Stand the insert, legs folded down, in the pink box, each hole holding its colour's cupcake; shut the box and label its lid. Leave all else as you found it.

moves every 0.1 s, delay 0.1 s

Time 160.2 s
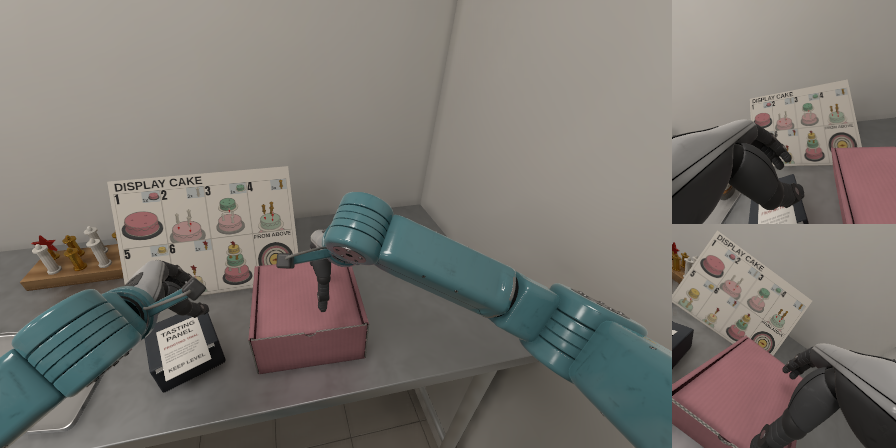C535 R489596351487599498486501599091t515494624i521600625m504600625e563573304 L439594332528585545564519425033t515477625i521429625m504429625e388590253 E491535

hold
hold
hold
hold
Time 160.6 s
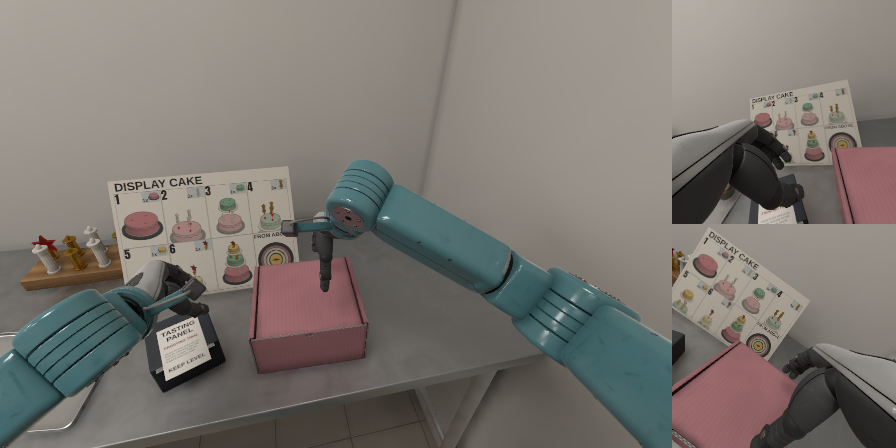C535 R489595353486599495486503599091t515494624i521600625m504600625e563572304 L439594333528585545564519425033t515477625i521429625m504429625e388590253 E491535

hold
B499498495
B494494481
B489489463
B486486453
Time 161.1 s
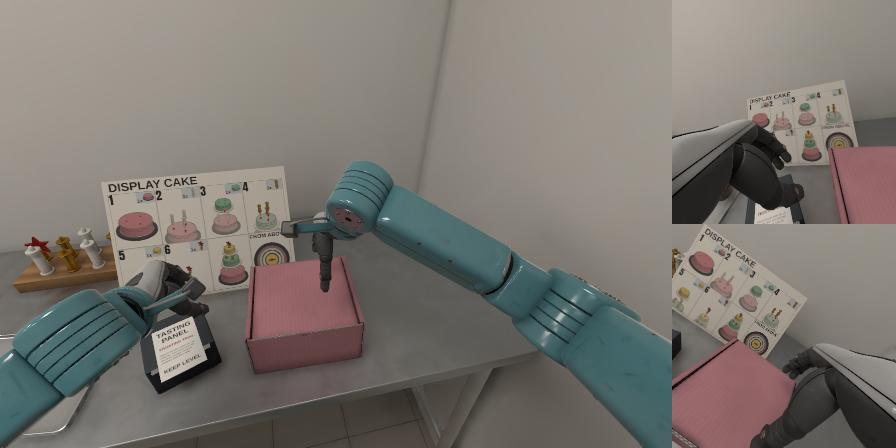C535 R489595353487599495486503599091t515494624i521600625m504600625e566572302 L439594332528585545564518425033t515477625i521429625m504429625e391590254 E491535

B486486453
B490490465
B495495483
hold
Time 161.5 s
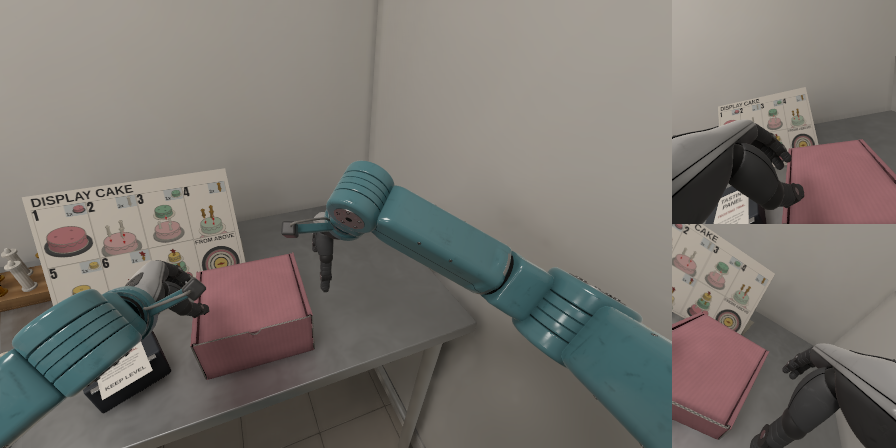C535 R489595353486599496486502599091t515494624i521600625m504600625e563572304 L439594333528585545564519425033t515477625i521429625m504429625e388590253 E491535

hold
hold
hold
hold
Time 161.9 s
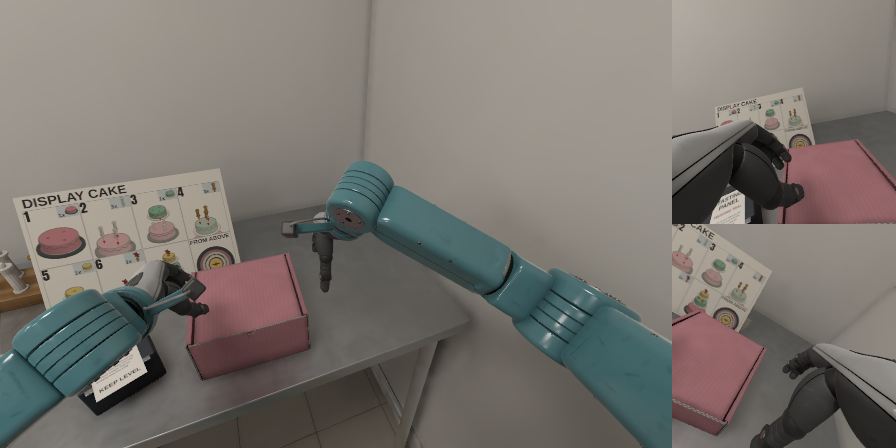C535 R489595353486599496486502599091t515494624i521600625m504600625e563572304 L439594333528585545564519425033t515477625i521429625m504429625e388590253 E491535

L497505496503498511500
L492511491506496521500
L486523482507495525500
L480535475507494524500
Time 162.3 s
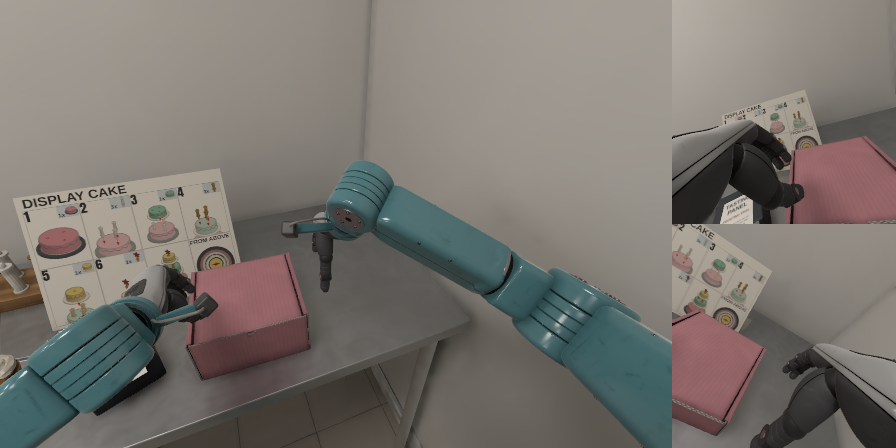C535 R489595353486599496486502599091t515494624i521600625m504600625e563572304 L436597330510586551561535429033t515477625i521429625m504429625e388592250 E491535

L476541469507493522500e489508468
L473541467507493521500e489506467
L471540466508492521500e492506468
L471538467508490522500e498507473
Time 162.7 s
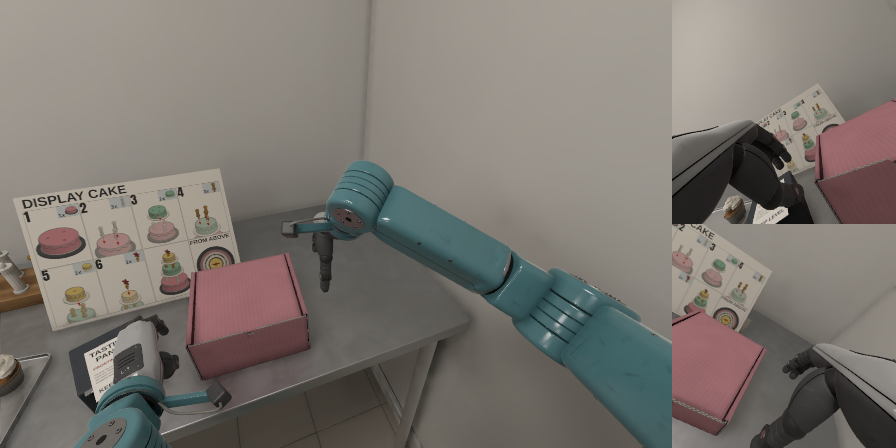C535 R489595353486599496486502599091t515494624i521600625m504600625e563572304 L424614317477578558552560440033t515477625i521429625m504429625e384595236 E491535

L472533477509489522500e507512481
L475527488509489520500e514517485
L485516496506493513500e512513491
L495505499
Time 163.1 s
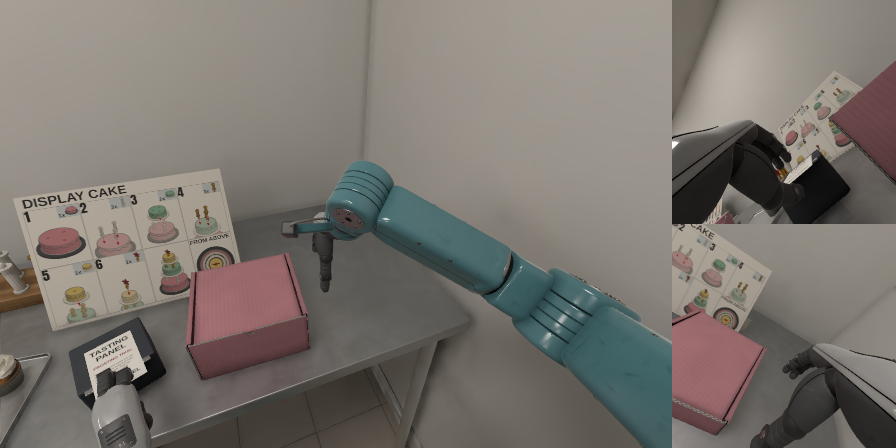C535 R489595353486599496486502599091t515494624i521600625m504600625e563572304 L412626309448559562539581455033t515477625i521429625m504429625e387600229 E491535

hold
hold
hold
L491502509500499500500
